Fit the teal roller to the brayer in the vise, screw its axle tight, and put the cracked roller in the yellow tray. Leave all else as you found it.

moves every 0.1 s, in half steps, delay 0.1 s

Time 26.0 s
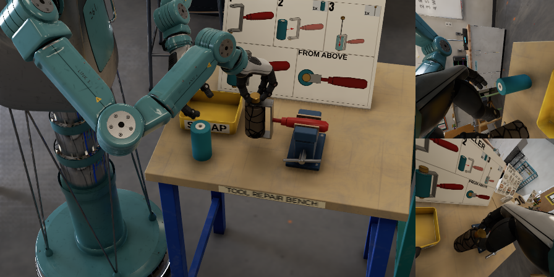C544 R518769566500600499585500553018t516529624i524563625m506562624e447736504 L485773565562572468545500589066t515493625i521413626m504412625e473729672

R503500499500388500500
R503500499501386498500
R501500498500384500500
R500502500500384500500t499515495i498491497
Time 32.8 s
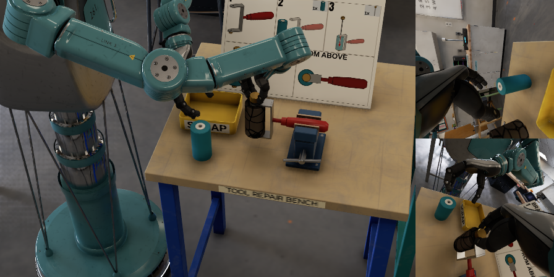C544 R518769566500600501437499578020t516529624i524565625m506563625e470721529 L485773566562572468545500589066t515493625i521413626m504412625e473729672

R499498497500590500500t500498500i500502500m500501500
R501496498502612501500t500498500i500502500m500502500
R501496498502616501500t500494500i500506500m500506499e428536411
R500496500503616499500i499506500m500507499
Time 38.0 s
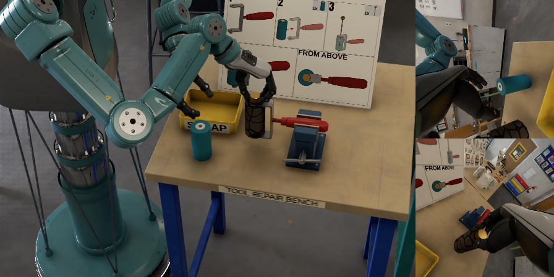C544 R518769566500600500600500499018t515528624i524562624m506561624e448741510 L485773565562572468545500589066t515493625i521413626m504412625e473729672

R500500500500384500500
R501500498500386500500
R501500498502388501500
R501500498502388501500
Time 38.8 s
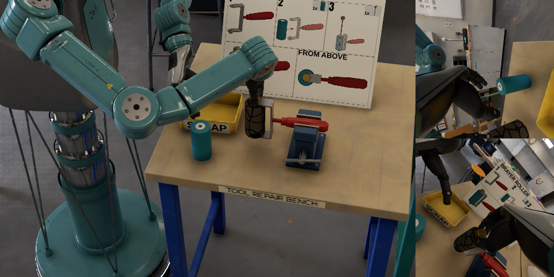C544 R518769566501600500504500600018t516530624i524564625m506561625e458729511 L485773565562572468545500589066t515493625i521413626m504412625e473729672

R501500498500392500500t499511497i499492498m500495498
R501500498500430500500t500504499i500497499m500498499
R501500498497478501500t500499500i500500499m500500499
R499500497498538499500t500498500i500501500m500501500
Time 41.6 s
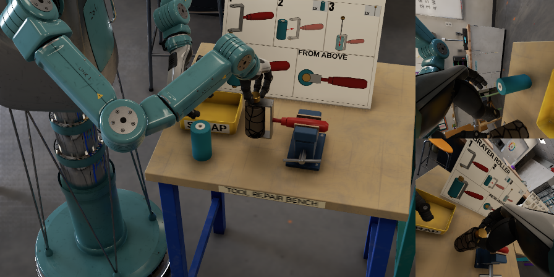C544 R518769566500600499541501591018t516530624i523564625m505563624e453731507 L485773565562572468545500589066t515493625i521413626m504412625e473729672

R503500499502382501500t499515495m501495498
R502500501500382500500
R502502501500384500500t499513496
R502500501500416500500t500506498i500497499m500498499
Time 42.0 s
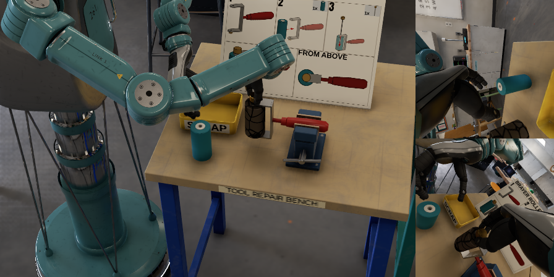C544 R518769566501600500469500595018t516531624i523565625m506564624e464726519 L485773565562572468545500589066t515493625i521413626m504412625e473729672

R500500500500462500500t501500500i500501500m499500500
R500500500500520500500t500499500m499501500
R500498500500574500500t500499500i500502500m499502500
R501496498500606500500t500498500i500502500m500502500
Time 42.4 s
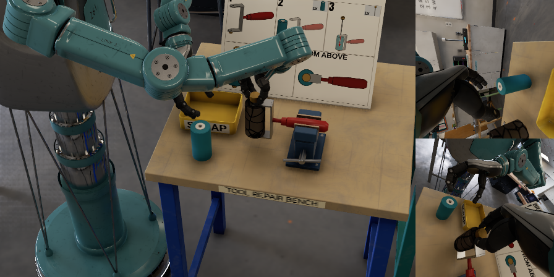C544 R518769566500600500449500586022t516529624i524566625m506565624e466724523 L485773565562572468545500589066t515493625i521413626m504412625e473729672

R499494497503616499500t500496500i500504500m500504500e428538402
R500494500503614499500i499504500m500502500
R499496502503612499500i500502500m500502500
R499500502503610499500t500498500i500501500m500502501
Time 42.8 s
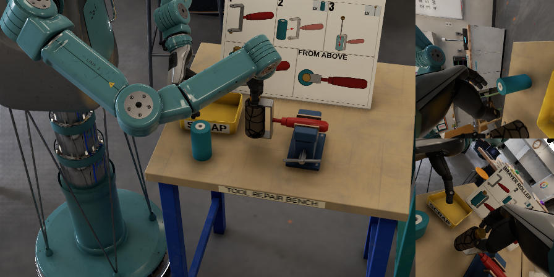C544 R518768565500600499528501596029t516525624i523570625m505568624e452731506 L485773565562572468545500589066t515493625i521413626m504412625e473729672

R499500502503608499500t500498500m501502501e458538484
R499500502503610499500m501502501
R499502502503614499500
R502502501501616498500t500505500i500495500m500495500
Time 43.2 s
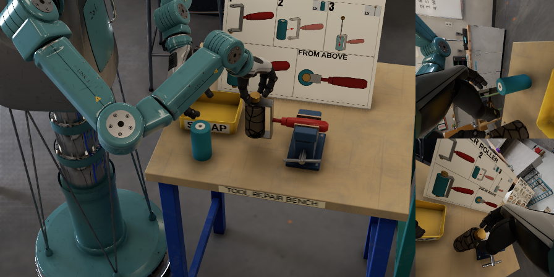C544 R518768566500600500588500547032t515524624i524571625m506570625e447738506 L485773565562572468545500589066t515493625i521413626m504412625e473729672

R502504501500616500500t500509500i500490500m500490500
R500504500500592500500t500503500i500498500m500498500
R500502500500546500500t501508498i499498499m500498499
Rt502514496i499497498m500497498
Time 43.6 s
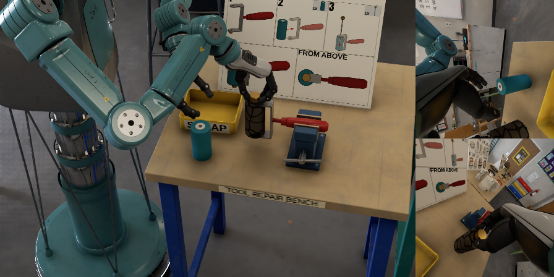C544 R518768566501600501598499478023t514527624i524565625m506565625e450744517 L485773566562572468545500589066t515493625i521413626m504412625e473729672

R501502498499502502500t502516495i499495498m500495497
R503500499t502517496i500494499m500494498
Rt502516496i500494499
R503500499497492501500
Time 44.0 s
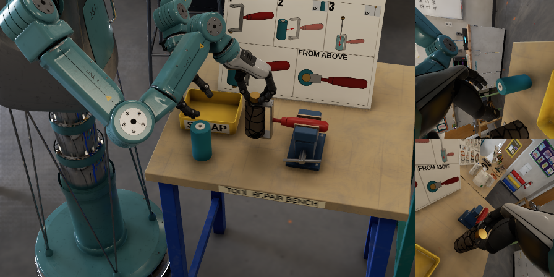C544 R518769566501600501597499476019t514529623i523564624m507563624e450744517 L485773565562572468545500589066t515493625i521413626m504412625e473729672

R503502499497454501500
R503502499499412502500
R503502499499390502500t502516495
R503502499500384500500
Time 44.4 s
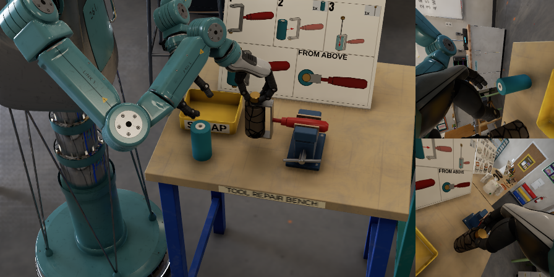C544 R518769566500600500600500507019t515529624i524563625m507563624e448742511 L485773565562572468545500589066t515493625i521413626m504412625e473729672

R503502499502386501500
R503502499502388501500
R503502499500388500500
R502502501500386500500
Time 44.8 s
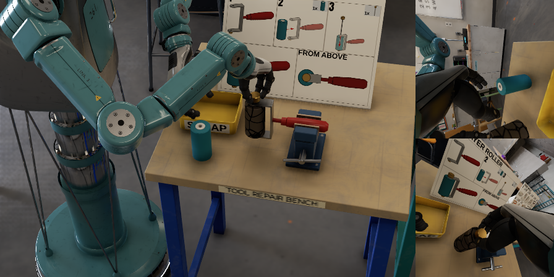C544 R518769566500600499555500583018t516530624i524564625m507563624e451732505 L485773565562572468545500589066t515493625i521413626m504412625e473729672

R502502501500384500500
R502502501502382501500t500514496i498493498
R500502500499382502500
R500502500499388502500t499511497i499494499m500496499
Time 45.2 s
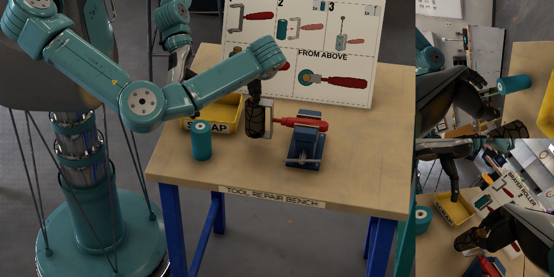C544 R518769566501600500476500597018t516531623i524565625m507563624e464725520 L485773565562572468545500589066t515493625i521413626m504412625e473729672

R500500500500424500500t500504499i500497499m500498499
R500500500500472500500t500499500i501500500m500501500
R499500497500532500500t500499500i500501500
R499498497499582502500t500498500i500502500m500502500
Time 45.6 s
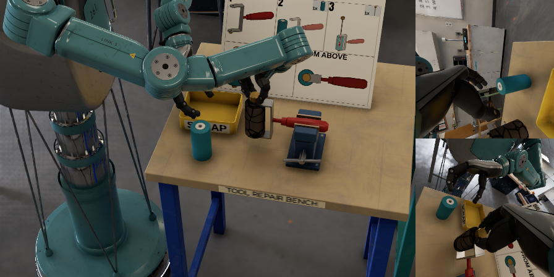C544 R518769566501600500440500580021t516529624i524566625m507564624e468722526 L485773565562572468545500589066t515493625i521413626m504412625e473729672

R499496497500608500500t500498500i500503500m500502500
R500494500503616499500t500496500i500504500m500504500
R500496500503616499500
R499498502503616499500
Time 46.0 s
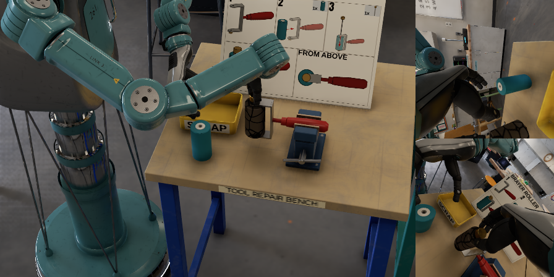C544 R518768565501600499513501599028t516526624i524569625m507568624e454731508 L485773565562572468545500589066t515493625i521413626m504412625e473729672

R499498502503614499500t500498500m500502500
R499498502504610500500t499498500
R499500502503610499500t499498501m500501501
R501504503501614498500t499500501i500499500m500500501
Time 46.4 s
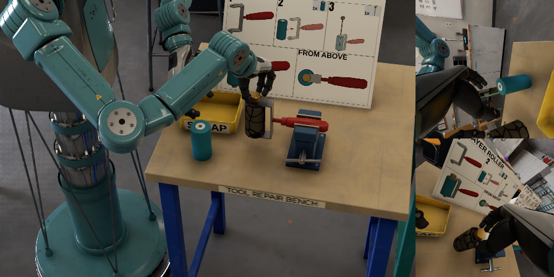C544 R518768565500600499575501567031t516524624i524571625m507570624e448735503 L485773565562572468545500589066t515493625i521413626m504412625e473729672

R502504501501616498500t500506500i500493500m500494500
R502504501501614498500t500505500i500490500m500495500
R500502500500578500500t500505500i500495500m500495500e523518554
R500502500500534500500t500499500i500496500m500495500
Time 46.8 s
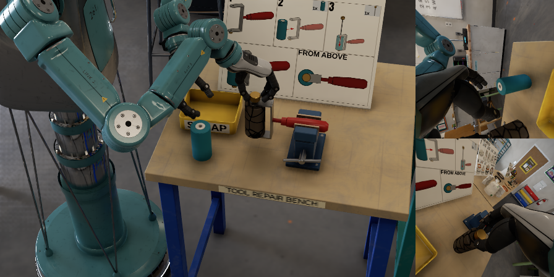C544 R518768566501600501600499491025t515526624i524565625m507567625e449742513 L485773565562572468545500589066t515493625i521413626m504412625e473729672

Rt500501500i500499500m500498500
R500502500499498502500t501507498i499496499m500499499
R500502500499462502500t501515496i499494498m500497498
R500502500499418502500t502519494i498491497m499494497
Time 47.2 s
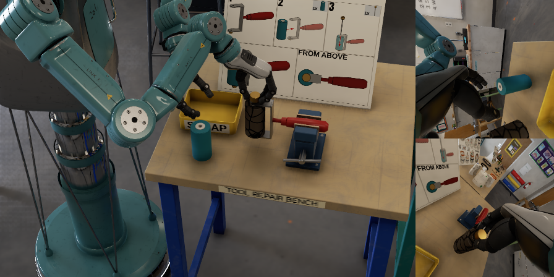C544 R518769566501600500598500479020t515527624i524562625m507563625e450742514 L485773565562572468545500589066t515493625i521413626m504412625e473729672

R499500497500392500500
R501500498500386500500t501517495i498491497m499493497
R502500497500386500500i498490497m500493498
R502500497500388500500
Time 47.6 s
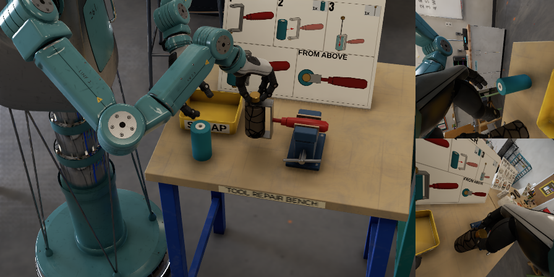C544 R518769566500600499585501552018t516529624i524562625m506563624e447734503 L485773565562572468545500589066t515493625i521413626m504412625e473729672

R502500497501390498500
R502500497501390498500
R504500498500390500500
R504500498500386500500
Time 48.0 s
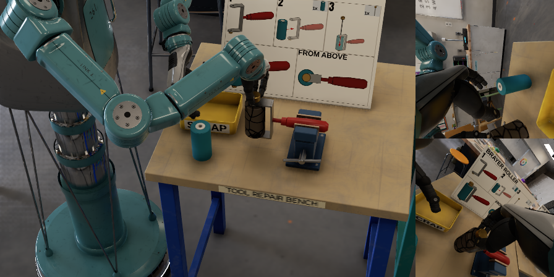C544 R518769566501600500522500598018t516530624i524563625m506563625e456729509 L485773565562572468545500589066t515493625i521413626m504412625e473729672

R504500498500384500500t498516495
R503500499500384500500t498515496
R503500499498412499500t499507499i499495499m500497499
R503500499498456499500t501500500i500501500m500499500
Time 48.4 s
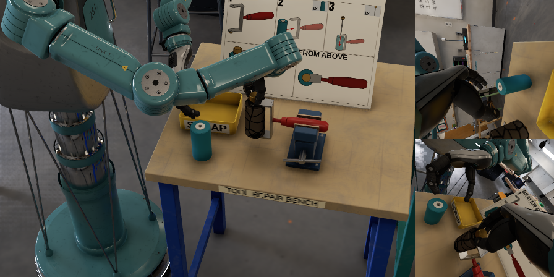C544 R518769566501600501452499588018t516530624i524563626m506563625e467723523 L485773565562572468545500589066t515493625i521413626m504412625e473729672

R503498499498516499500t500499500m500501500
R501498498499572502500t500498500i500501500m500502500
R501496498500604500500t500498500i500501500m500502500e440542402
R499496497500614500500t500497500i500502500m500503500
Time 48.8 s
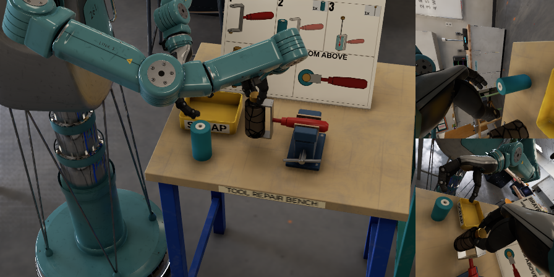C544 R518769566500600499465501594023t517528624i524566626m506565625e463726517 L485773565562572468545500589066t515493625i521413626m504412625e473729672

R500494500503616499500t499496500i499507499m500506500
R500496500504614500500t499496500m500505500
R499498502503610499500t499497500e446528458
R499500502503610499500i500501500e458536481
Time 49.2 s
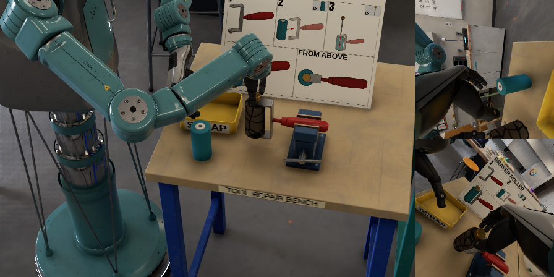C544 R518768565500600499545501589033t516524624i523572625m506571625e450731504 L485773565562572468545500589066t515493625i521413626m504412625e473729672

R499500502503610499500t499499500i501499500
R500502500503612499500
R502504501501614498500t499505500i500496500m500495500
R502504501500616500500t500510500i500491500m500490500
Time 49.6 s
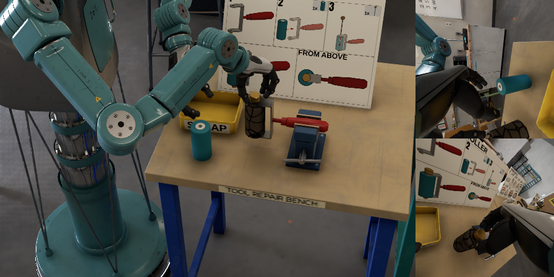C544 R518768566500600500596500530034t515523624i524572625m506571625e447739507 L485773565562572468545500589066t515493625i521413626m504412625e473729672

R499502502500596500500t500502500i500499500m500499500
R499502502498552499500t501506499i500498500m500499499
Rt502512497i499497499m500498498
Rt502517495i499493498m500493497
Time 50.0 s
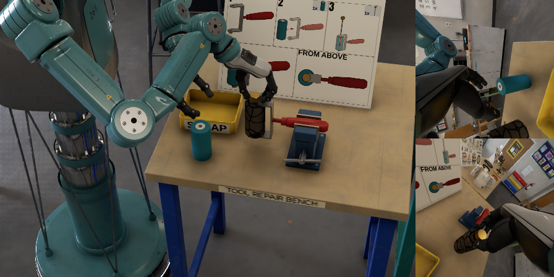C544 R518768566501600501597499477026t515526624i524568625m506567625e450743516 L485773566562572468545500589066t515493625i521413626m504412625e473729672

hold
R503500499500496500500t502517495i499494498m500494498
R504500498499458502500
R503500499499414502500
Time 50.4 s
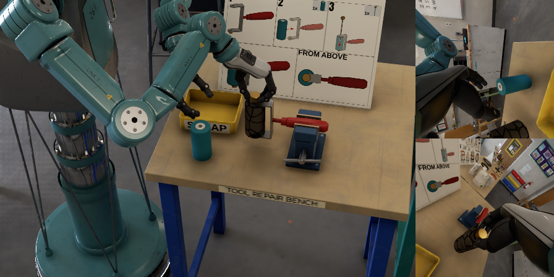C544 R518769566501600500597499477019t515530624i523564624m506563624e450743516 L485773565562572468545500589066t515493625i521413626m504412625e473729672

R503500499500390500500
R503500499500384500500
R503500499500386500500
R503500499502388501500
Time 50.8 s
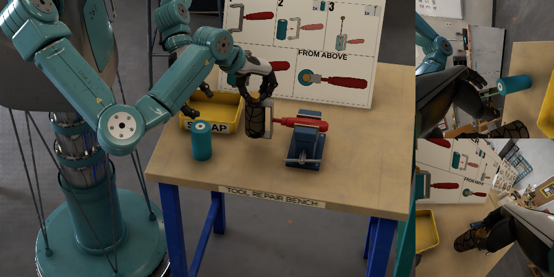C544 R518769566500600499584501554018t516530624i523564624m506563624e447735503 L485773565562572468545500589066t515493625i521413626m504412625e473729672

R503500499502388501500
R502500501503386499500
R502500501501384498500t499515495i499493498
R502500501500382500500
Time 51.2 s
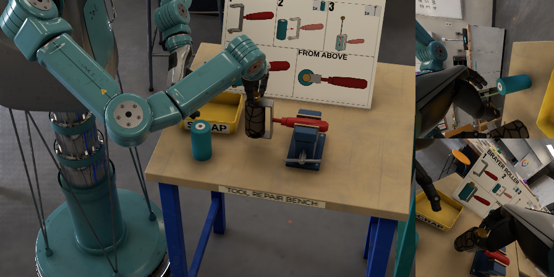C544 R518769565501600500519500598018t517531624i523565624m506563624e457729510 L485773565562572468545500589066t515493625i521413626m504412625e473729672

R502500501500382500500
R500500500500386500500t499512497i500494499
R500500500500420500500t499505499i500497500m500498500
Rt500499500i500501500m500501500
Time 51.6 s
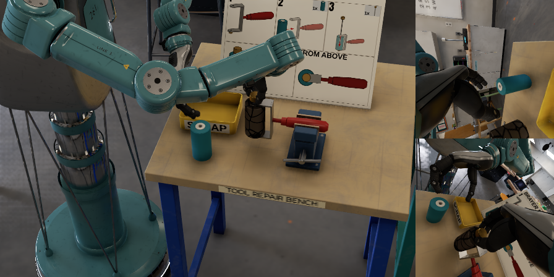C544 R518769566501600500449500586018t516531624i523565624m506564624e467723524 L485773565562572468545500589066t515493625i521413626m504412625e473729672

R500500500499528502500
R500498500499582502500t500499500i500502500m500502500
R499496497500608500500t501498500i500502500m500502500
R498494499501616498500t501497500i500504500m500503500e428538402
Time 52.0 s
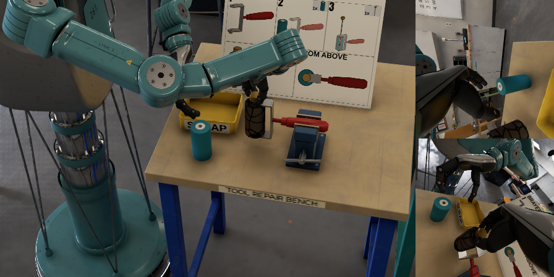C544 R518768566500600499469501595023t516529624i524567625m506566624e462727517 L485773565562572468545500589066t515493625i521413626m504412625e473729672

R499494502503614499500
R499496502504612500500t500498500
R499498502503610499500t499497500m500502500e449528462
R499500502503610499500m500502501e459538487
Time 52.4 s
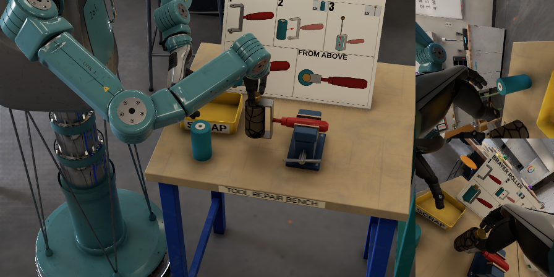C544 R518768565500600499548501587029t517526624i524571625m506568624e450732504 L485773565562572468545500589066t515493625i521413626m504412625e473729673

R499500502503610499500t499497500m500502501
R502502501501614498500t499499501i500501501
R502504501501616498500t499506501i500496501m500496501
R502504501501616498500t499510500i500490500
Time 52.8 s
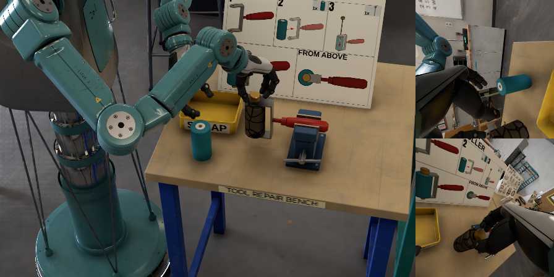C544 R518768566500600500597500525033t516523624i524572625m506570625e448740509 L485773565562572468545500589066t515493625i521413626m504412625e473729672

R500502500500586500500t500506500i500494500m500495500
R499500502498542499500t501501500i500494500m500494500
Rt502505499i500500499m500498499
Rt502512497i499496499m500496498
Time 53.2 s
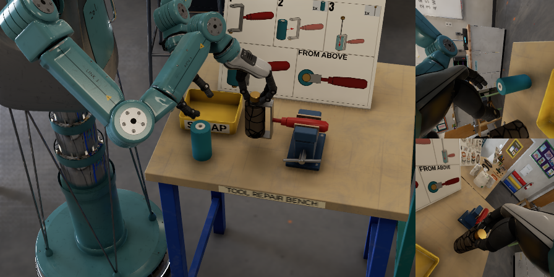C544 R518768566501600501597499476022t514527625i524564626m506565626e450744516 L485773566562572468545500589066t515493625i521413626m504412625e473729672

Rt502519494i499494498m500494497
Rt502520494i499493498m500494497
Rt502520494i499491497m499493497
Rt502519494
R503498499499496502500t502518495i499492498
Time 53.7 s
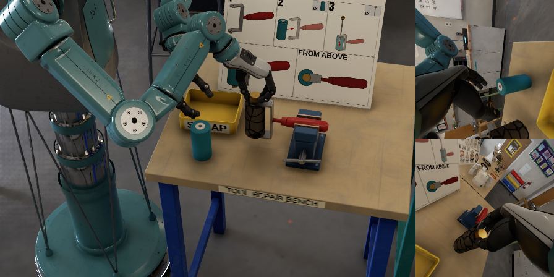C544 R518768566501600500597499476018t514529624i524563625m506562624e450744517 L485773565562572468545500589066t515493625i521413626m504412625e473729672

R503498499499482502500i499493498m500494498
R503498499500444500500
R503498499500406500500t502518495m500495498
R503498499500388500500
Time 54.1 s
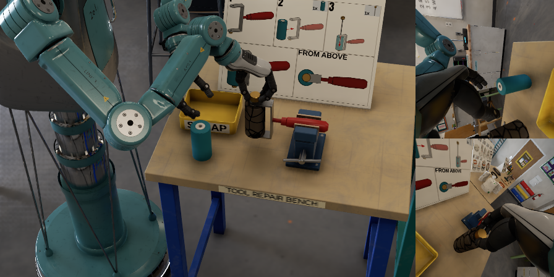C544 R518768566501600500600499502018t514529625i524563625m506562624e449742513 L485773565562572468545500589066t515493625i521413626m504412625e473729672

R503496499500386500500t502517495
R503496499502386501500
R503496499502386501500
R501496498503386499500
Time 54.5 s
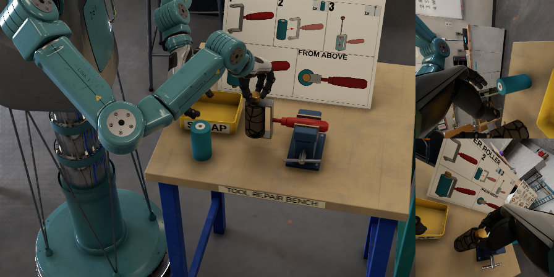C544 R518768566500600499558501581018t515530625i524563625m506562624e449733504 L485773565562572468545500589066t515493625i521413626m504412625e473729672

R500496500501386498500
R502496501500386500500
R502496501500396500500
R500494500502436501500
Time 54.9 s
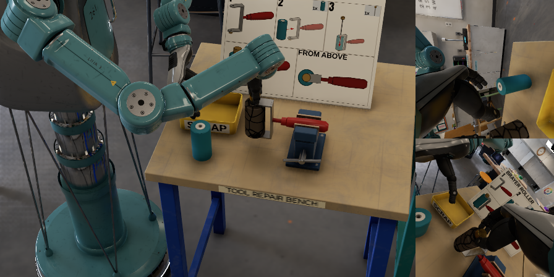C544 R518768566501600500491500600018t514530624i524564625m506563625e458729512 L485773565562572468545500589066t515493625i521413626m504412625e473729672

R500494500500486500500
R501494498498548499500
R500494500500584500500 L503500499500498500500
R498486499502572501500 L514498499500490500500
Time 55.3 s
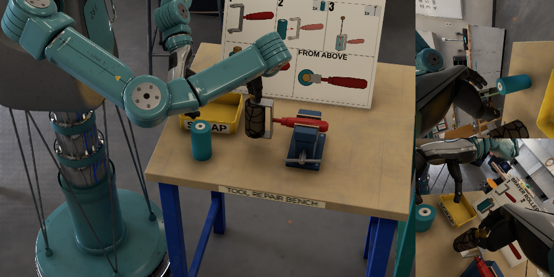C544 R518767566501600499495501600018t514530624i524564625m506563625e461727515 L485773565562572468545500589066t515493625i521413626m504412625e473729672

R500476500502544501500 L529496499501482503500
R502468501500532500500 L543496498502474504500
R500462500501534498500 L551496496502468504500
R498460499501536498500 L556496497500466504500
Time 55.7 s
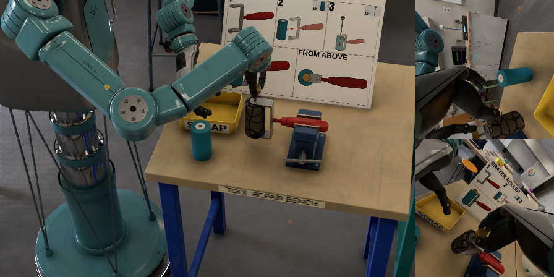C544 R518761566501600500533500594018t514530624i524564625m506563625e454728506 L493772565565574481529500596066t515493625i521413626m504412625e472731669

R498460499502538501500 L556494497500466504500
R500460500502538501500 L557496499502466504500
R500462500500536500500t501515495 L557500499502470504500e500494469
R500462500500536500500 L552510499501476503500e498496476
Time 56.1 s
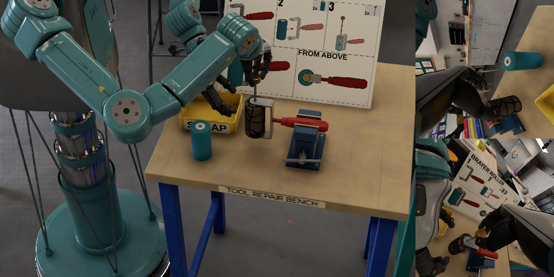C544 R518753566501600501555499584018t514530624i524564625m506563625e453727503 L504772566565576495508500600066t515493625i521413626m504412625e471732664

R500462500500538500500 L547520500500484500500
R500462500500538500500 L538530500500492500500
R500462500500534500500 L533534499t500499500i500502500m500503500
R500468500500528500500 L528534501t500493500i500507500m500509500
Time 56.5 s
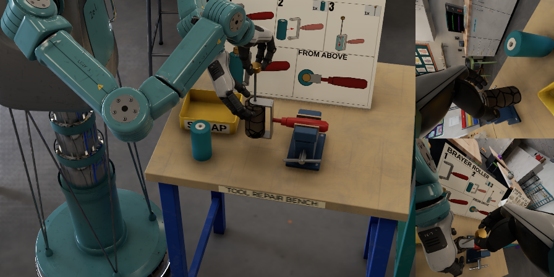C544 R518744566501600500577499564018t514530624i524564625m506563625e453724502 L514777566564577502497500600065t515493625i521413626m504413625e471732659

R499478502500520500500 L525530501t500490500i500510500m500512500
R499488502500512500500 L513518501t500490500i500511500m500512500
R500496500 L504506500t500491500i500512500m500511500
Lt500491500i500501500m500505500
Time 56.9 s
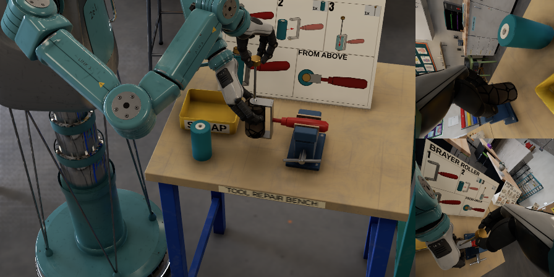C544 R518741566501600500583499556018t514530624i524564625m506563625e454723502 L517781566564577502498500600045t515484625i521423626m504425625e470733658

Lt500498499i500503499m500500499
Lt500491498i500506498m500501499
Lt501486497i500512498m500504498
Lt501485497m500505499
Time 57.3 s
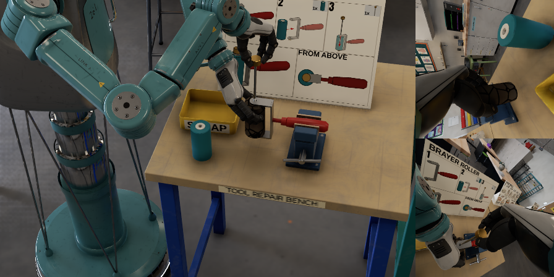C544 R518741566501600500583499556018t514530624i524564625m506563625e454723502 L518781566564577502498500600043t515483624i521424625m504426625e470733658

Lt501484497i499513498m500507499
hold
hold
L497500501
